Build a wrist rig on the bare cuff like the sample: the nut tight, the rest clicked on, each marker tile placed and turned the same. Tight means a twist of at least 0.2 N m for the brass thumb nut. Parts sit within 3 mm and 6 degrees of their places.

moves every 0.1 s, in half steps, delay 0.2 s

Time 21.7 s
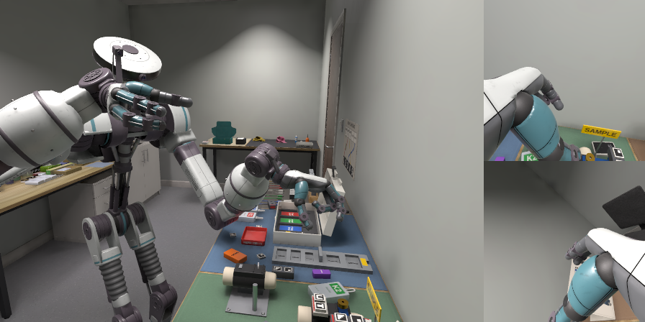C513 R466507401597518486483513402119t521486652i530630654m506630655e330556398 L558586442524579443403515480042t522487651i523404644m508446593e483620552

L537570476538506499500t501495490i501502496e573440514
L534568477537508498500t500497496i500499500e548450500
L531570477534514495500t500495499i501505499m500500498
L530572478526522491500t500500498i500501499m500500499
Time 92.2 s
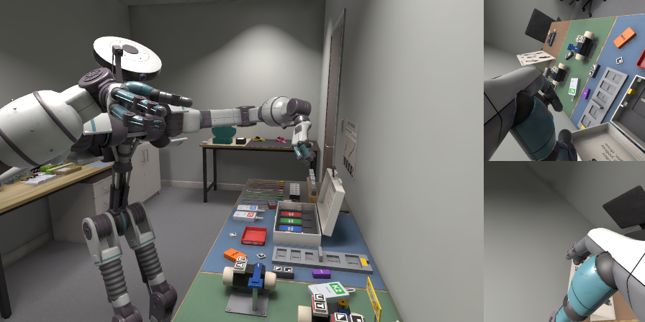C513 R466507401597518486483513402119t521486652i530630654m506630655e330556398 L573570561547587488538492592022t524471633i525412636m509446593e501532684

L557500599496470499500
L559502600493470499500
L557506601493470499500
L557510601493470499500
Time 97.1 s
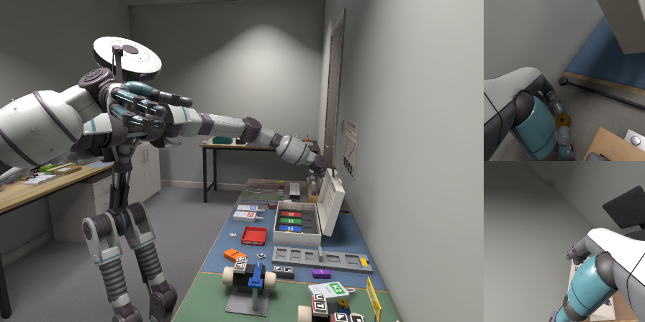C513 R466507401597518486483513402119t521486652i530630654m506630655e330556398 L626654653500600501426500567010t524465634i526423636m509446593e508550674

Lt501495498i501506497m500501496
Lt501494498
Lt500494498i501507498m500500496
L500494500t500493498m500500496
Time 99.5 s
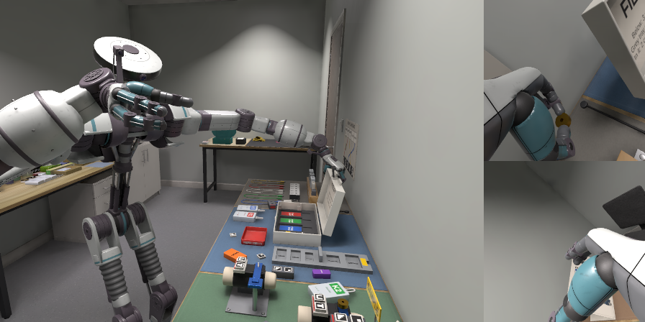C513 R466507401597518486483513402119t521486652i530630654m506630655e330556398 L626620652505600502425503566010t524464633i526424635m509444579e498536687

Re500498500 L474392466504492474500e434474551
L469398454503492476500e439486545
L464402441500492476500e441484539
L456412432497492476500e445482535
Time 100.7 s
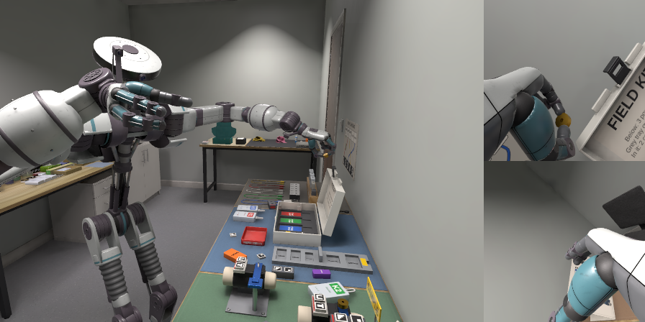C513 R466507401597518486483513402119t521486652i530630654m506630655e330556398 L601574612547588503423539551010t524464633i526424635m509444579e473528704

L442492403489494498500e526514486
L443498404487494499500
L444502403487494502500
L444500403486494504500
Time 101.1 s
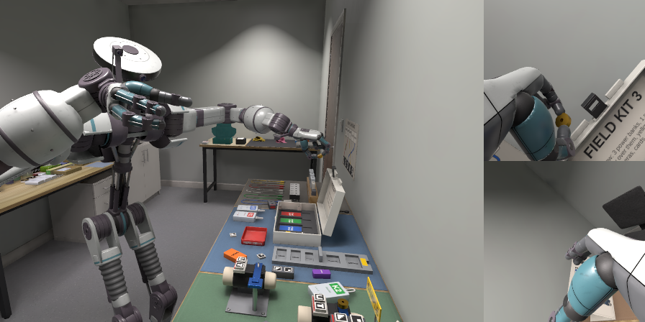C513 R466507401597519486483513402119t521486652i530630654m506630655e331557398 L588572592550587498422546543010t524464633i526424635m509444579e478531702

L442508403486494504500
L443512404486494504500
L443512404486494504500
L443514404488494505500
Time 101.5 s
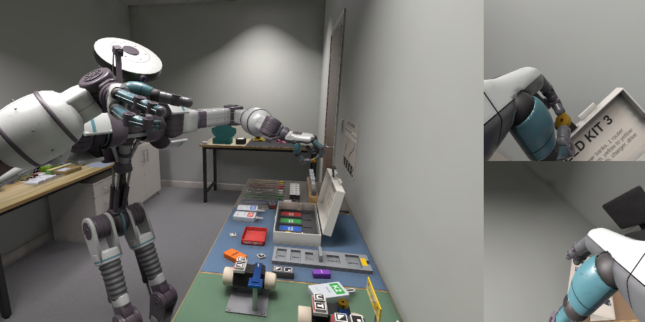C513 R466507401597518486483513402119t521486652i530630654m506630655e331556398 L577573572549587491420548534010t524464633i526424635m509444579e488532695

L443520404488494505500e573508436
L444522403488494505500
L446518404488494505500
L442530406489494506500
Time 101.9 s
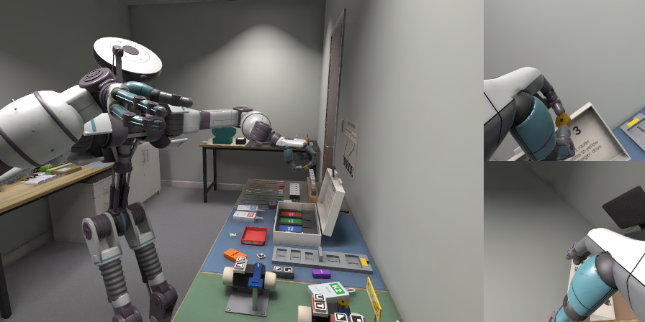C513 R466506401597518486483513402119t521486652i530630654m506630655e330556398 L565576552547587484417549526010t524464633i526424635m509444579e502534683

L445526406488494505500
L446528407488494508500e568522402
L446530407489494509500e566520393
L446532407491494510500e561522386
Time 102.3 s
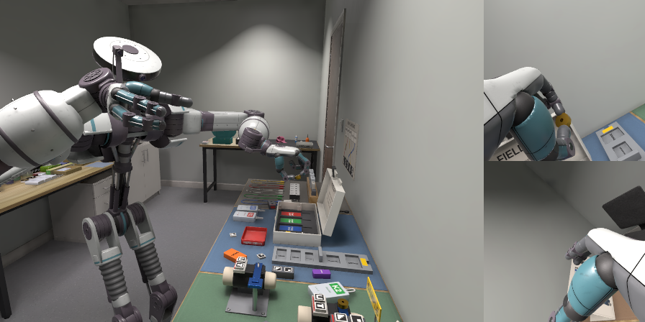C513 R466507401597519486483513402119t521486652i530630654m506630655e330556398 L553582532543588479414547518010t524464633i526424635m509444579e517539664

L446534407491492513500
L447534405494492516500
L449538407498494517500e541532376
L449540407500494518500e533528375
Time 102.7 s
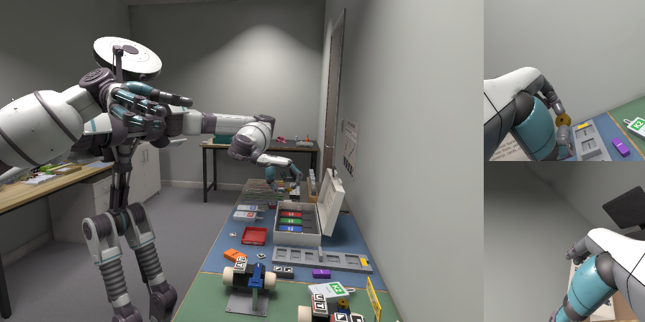C513 R466507401597519486483513402119t521486652i530630654m506630655e331556398 L542589512537590475409540510010t524464633i526424635m509444579e528545640

L450540408501492520500e526528374
L450542408504492520500e519532373
L450544408507494519500e511532373
L452550409508494521500e502532377
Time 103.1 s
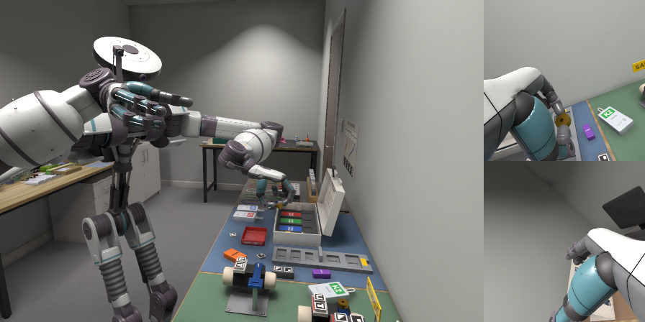C513 R466507401597519486483513402119t521486652i530630654m506630655e331556398 L531598493525594477404527505010t524464633i526424635m509444579e534551614

L452554412510492519500e494534377
L455558415513492519500e487538379
L455562418514492518500e480538384
L463566427517492517500e477538397
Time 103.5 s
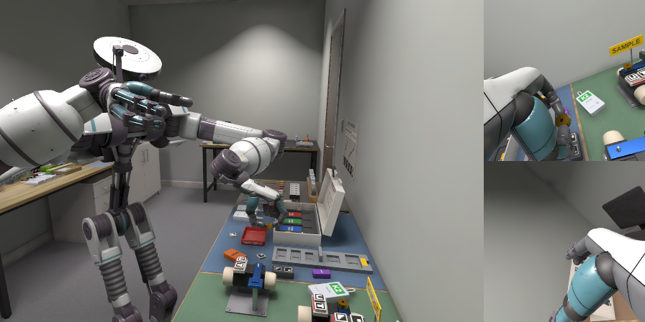C513 R466507401597518486483513402119t521486652i530630654m506630655e330556398 L520609475513598485401513501010t524464633i526424635m509444579e533558589

L472564441516492515500e475532411
L484554464513494512500
L492538485509496508500
L500516497504498504500
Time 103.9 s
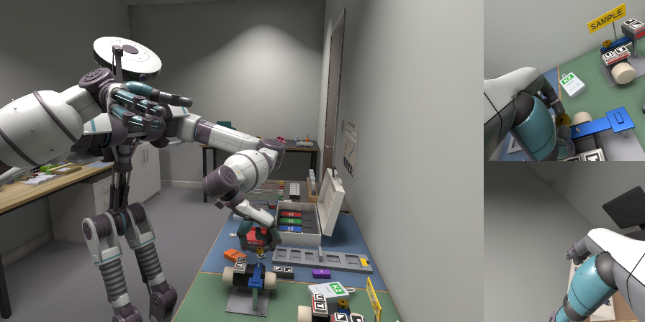C513 R466507401597519486483513402119t521486652i530630654m506630655e330556398 L513623463502600498400502496010t524464633i526424635m509444579e528565571

hold
hold
hold
L500506497
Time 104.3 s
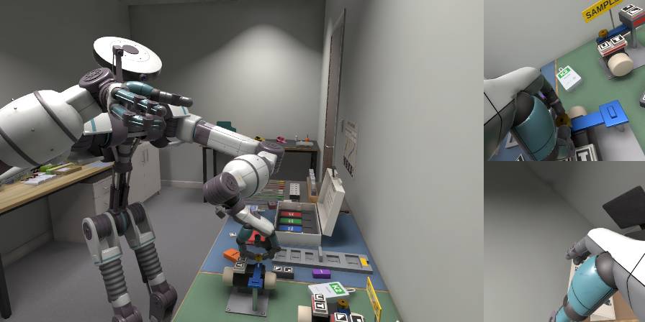C513 R466507401597518486483513402119t521486652i530630654m506630655e330556398 L513625463500600500400500496010t524464633i526424635m509444579e528566569

L500510497
L501512499
L501510501501498499500
L501508501
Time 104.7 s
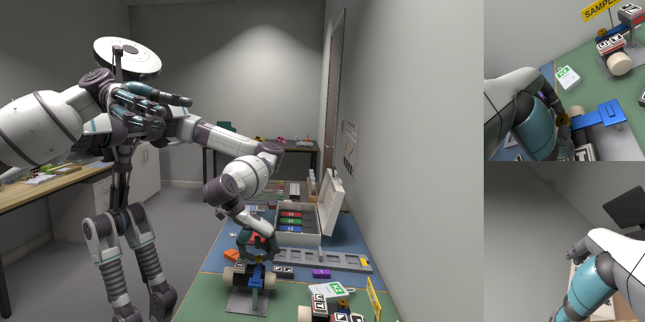C513 R466507401597518486483513402119t521486652i530630654m506630655e330556398 L513627463501600500400501496010t524464633i526424635m509444579e527567569

L500506500500500500500t502493497
L500504500
hold
hold
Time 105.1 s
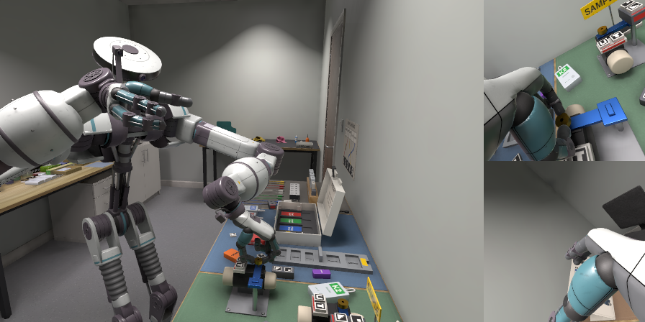C513 R466507401597518486483513402119t521486652i530630654m506630655e330556398 L513628463501600500400501495009t525464633i526424635m509444579e527568569

hold
L499502499500484500500t501493498i501508497e501476477
L499504499500466500500e500458457
L498502496501458501500t501492497e497452449
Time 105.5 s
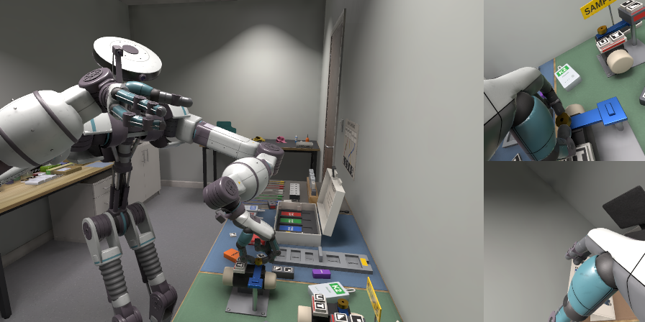C513 R466507401597518486483513402119t521486652i530630654m506630655e330556398 L513628463501600500401501488009t525464633i526424635m509444579e527567568

L497502497501460501500e494456452
L499500499500474500500e498464466
L499502499e502472480
L499504499501498501500e502478489
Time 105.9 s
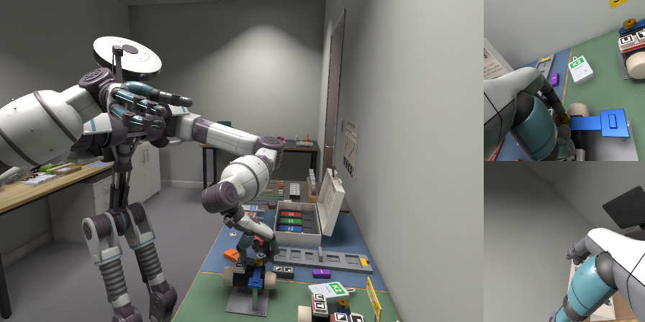C513 R466507401597518486483513402119t521486652i530630654m506630655e330556398 L513629463501600500406501466009t524464633i526424636m509444579e527558559

L499502499501508501500e504474496
L501502499501544501500e514464526
L503502497500582500500
L504502498500604500500
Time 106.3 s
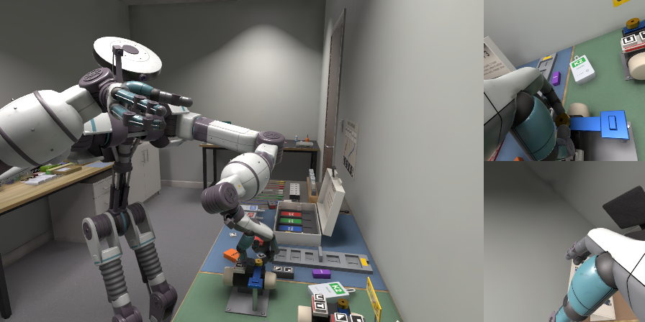C513 R466507401597518486483513402119t521486652i530630654m506630655e330556398 L513629463501600501403501477009t524463632i526424635m509444579e528552560

L504502498499610501500
L503502497499610501500
L501502496499608501500e519468597
L501502496497604503500
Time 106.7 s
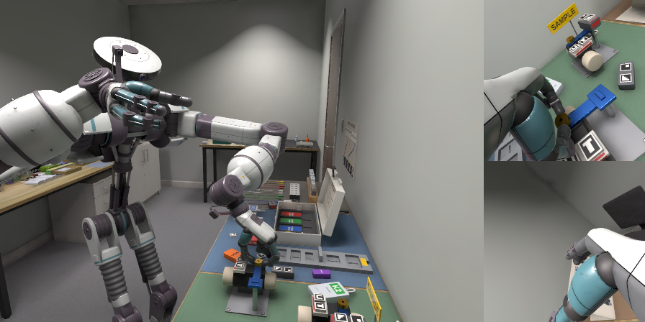C513 R466507401597518486484513402119t521486652i530630654m506630655e330556398 L514629463501600502413500550009t524463632i526424635m509444579e534545579

L498502496499598504500e509462562
L498502496499584504500
L498502496497570503500e504458517
L497502497497562503500
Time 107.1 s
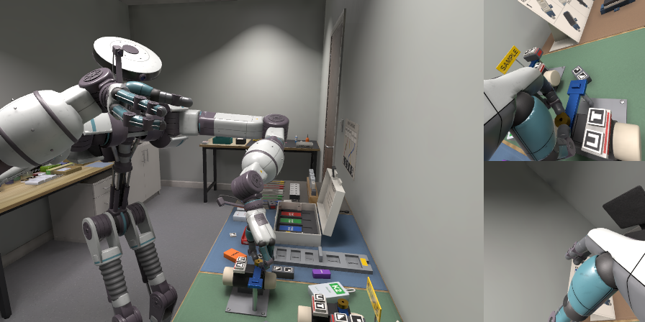C513 R466507401597518486483513402119t521486652i530630654m506630655e330556398 L514629462502600502465499594009t524463632i526424635m509444579e536537591

L497502497500558503500
L497502497500552503500
L497502497500548503500
L497502497501548501500e498498485
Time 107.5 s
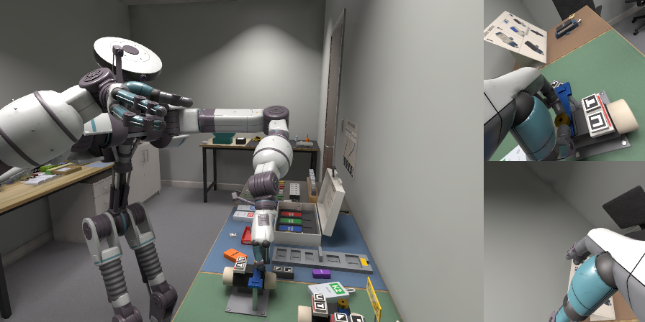C513 R466507401597518486483513402119t521486652i530630654m506630655e330556398 L514629461501600501506499600009t524463632i526424635m509444579e536528590

L497502497501548501500
L497502497501550501500e500546494
L496502499501556501500
L496502499501562501500
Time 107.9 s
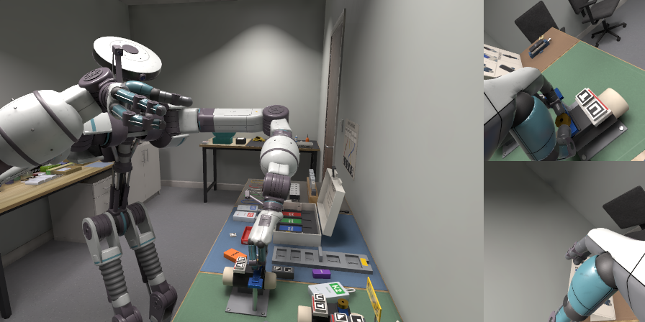C513 R466507401597519486483513402119t521486652i530630654m506630655e330556398 L514629461501600500540499592009t525464633i526424635m509444579e536533588

L496502499501570501500e492556464
L496502499501582501500
L496502499503596500500e482536415
L494504500503604500500t501493498i502509496
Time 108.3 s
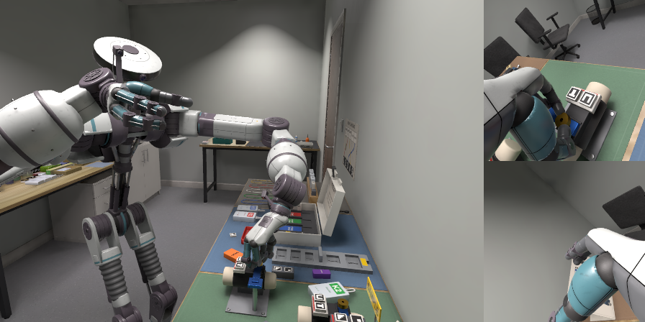C513 R466507401597518486483513402119t521486652i530630654m506630655e330556398 L514629461501600499579500561009t525464633i526424636m509444579e535544581

L494502500503608500500e470510386
L496502502506610500500
L496502502505610497500e462492383
L496504504505610497500
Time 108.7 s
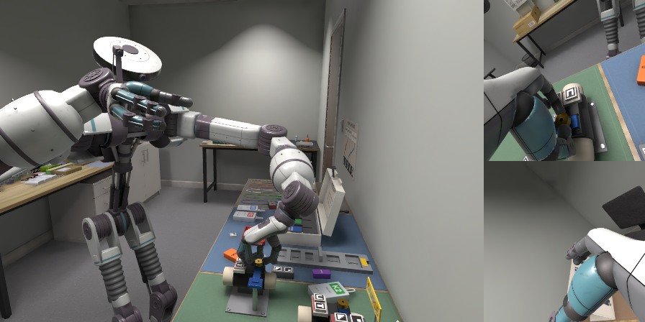C513 R466507401597518486483513402119t521486652i530630654m506630655e330556398 L513629461500600498599500490009t525464633i527424635m509444579e529548561

L497502503505610497500e462480407
L499502504505610497500
L499502504504602496500e471472442
L500502503503566497500
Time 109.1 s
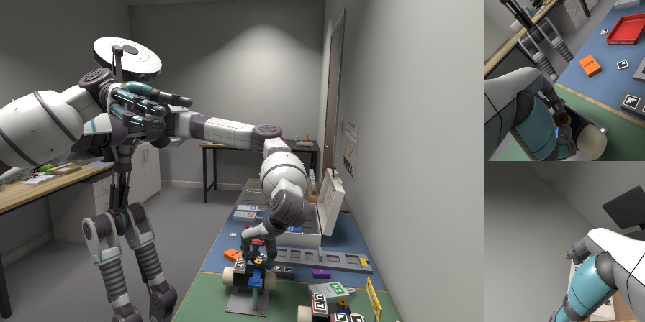C513 R466507401597518486483513402119t521486652i530630654m506630655e331556398 L512629461500600499564499423009t525464633i527424635m509444579e522545543

L501500501
L501502501504504498500
hold
hold
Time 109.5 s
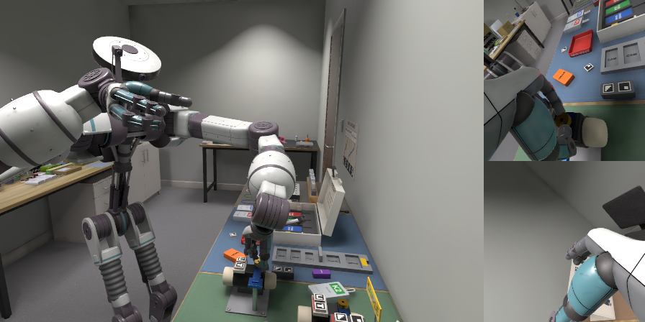C513 R466507401597518486483513402119t521486652i530630654m506630655e330556398 L512629462500600500539500408009t525464633i527424635m509444579e520542539

Lt500494498i501506497
Lt500498499i500502499
Lt500501500i500499500
hold
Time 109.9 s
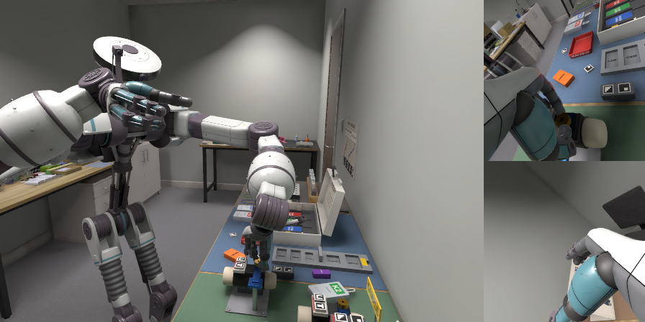C513 R466507401597518486483513402119t521486652i530630654m506630655e330556398 L512629462500600501539500408011t525465633i527422636m509444579e520542539

Lt500501500
Lt500501500i500499500
Lt500504500i499497500
Lt500508502i499491500m500501504
Lt500506500i499493499m500500507
Lt499501500i499496500m500500507
Lt499497499m500500507
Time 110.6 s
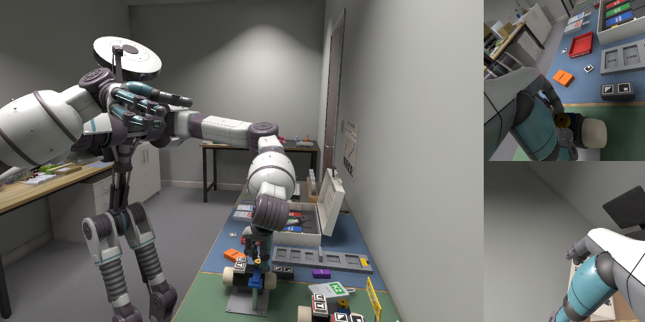C513 R466507401597518486483513402119t521486652i530630654m506630655e330556398 L512629462500600501539501408022t525472634i526415635m509445583e520542539

Lm500501506
L500500500500494500500m500501505
L500500497500458500500m500500503
L501500496499418499500e518518537
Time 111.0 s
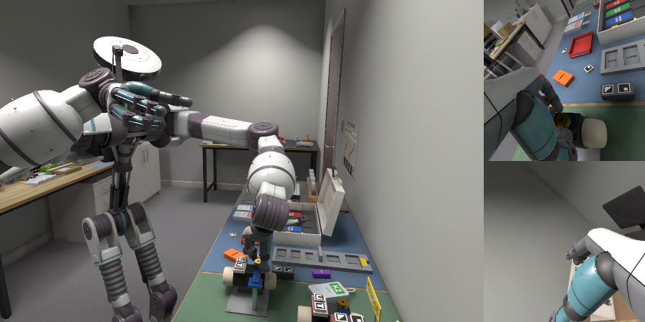C513 R466507401597518486483513402119t521486652i530630654m506630655e330556398 L512629462501600501540500408019t524470633i525414636m509446591e520543539

L504500498500396500500
L506498500499390501500e534516576
L504500501499390501500
L504498498497390500500e539506604
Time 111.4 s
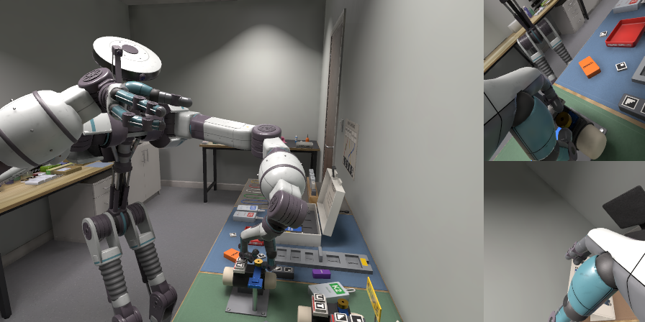C513 R466507401597518486483513402119t521486652i530630654m506630655e330556398 L512629461502600501588499452019t524469633i525414636m509445592e525547549

L503498500496390502500
L504498498496390502500e536494617
L504500501496392502500
L503498503496398502500e523470603
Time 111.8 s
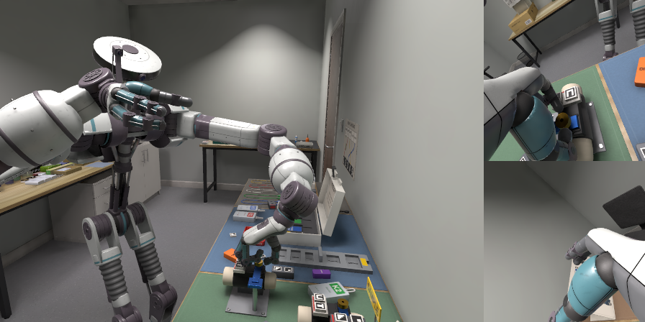C513 R466507401597518486484513402119t521486652i530630654m506630655e330556398 L513629461502600502596497528019t524469633i525414636m509445592e532547570

L503496503495412503500
L501496501493426502500e509454559
L499500501494434500500
L501498501497440500500
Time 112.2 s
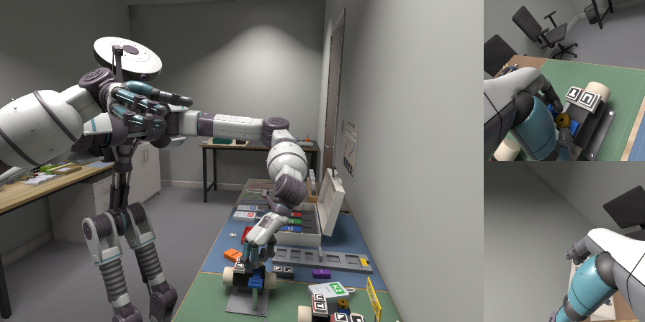C513 R466507401597518486483513402119t521486652i530630654m506630655e330556398 L514630461501600502560498580019t524469633i525414636m509445592e536539585

L499502501497448500500e500422500
L499500501499456499500
L499496501499458499500e495440490
L497500503500458500500e499490507
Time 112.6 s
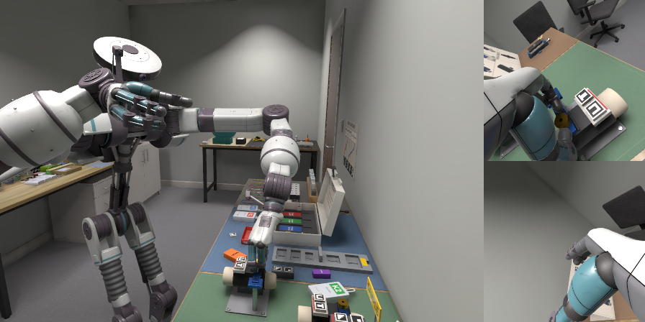C513 R466507401597518486483513402119t521486652i530630654m506630655e330556398 L514629461501600501525499597019t524469633i525414636m509445592e536524586

L500500503500456500500e504536525
L503502503500448500500
L504502504499440499500
L503498503500436497500
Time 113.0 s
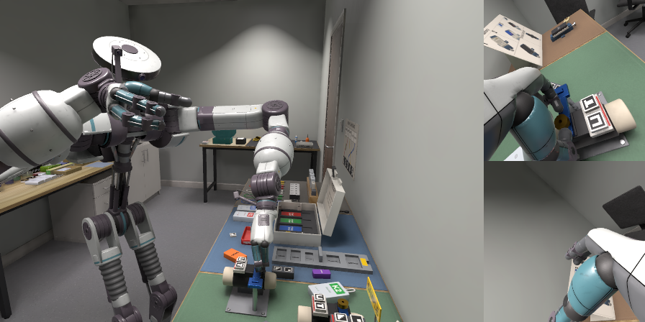C513 R466507401597518486483513402119t521486652i530630654m506630655e330556398 L514630462500600501493499600019t524469633i525414636m509445592e536528589

L499498501500426497500
L497498500500414497500e497546468
L499500501500404497500
L499500501501396499500e488536420
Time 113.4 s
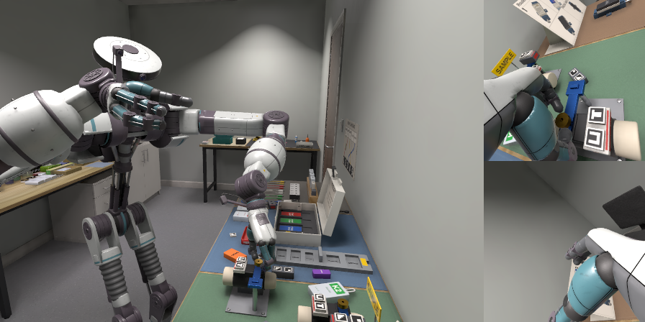C513 R466507401597518486483513402119t521486652i530630654m506630655e330556398 L514629462499600500436500577019t524469633i525414636m509445592e536538588

L497504503503392497500
L496502502503390497500i500501500e475536392
L493502502504392498500t500497500i501504500
L494500500506392500500t500496500i501505500e465526394
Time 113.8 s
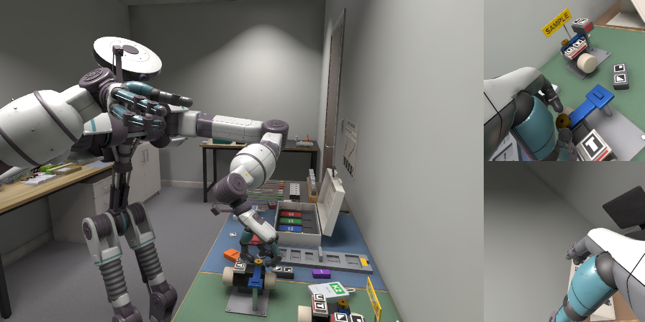C513 R466507401597519486483513402119t521486652i530630654m506630655e330556398 L514629463499600498402500521019t524469633i525414636m509445592e533546572

L493502502507418498500t500496500i501505500e472502414
L497498500505460497500t500502500i501505500
Li500505500
Li500505500
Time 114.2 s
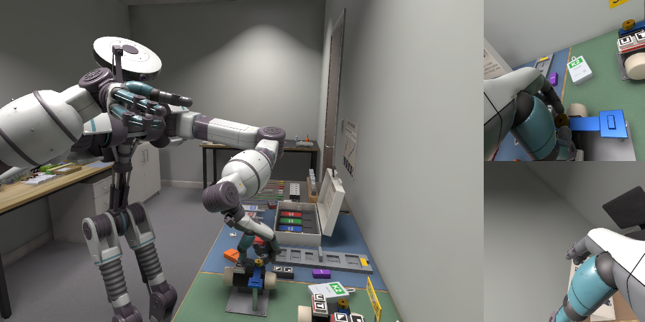C513 R466507401597518486483513402119t521486652i530630654m506630655e330556398 L513629462501600499406500465013t524467633i527422636m509445592e528549557

L499500501503526500500t500499500i500501499
L500502500501568501500t500496499i500502498m500500499e520462547
L501500499500600500500t500493498i501505497m500501496
L503496500500610500500t500493498i501508497
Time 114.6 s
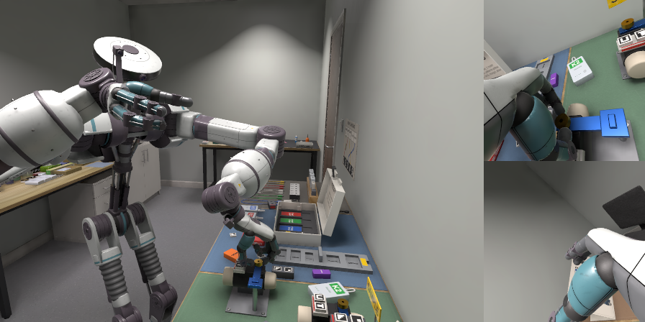C513 R466507401597518486483513402119t521486652i530630654m506630655e330556398 L514629463500600501401501486012t524467633i526423635m509445592e529546561

L501498501499610501500m500500496
L503498500497608503500t500493498i501509497m500500496
L501498499497606503500m500500496e517470595
L501498499497604503500m500500496
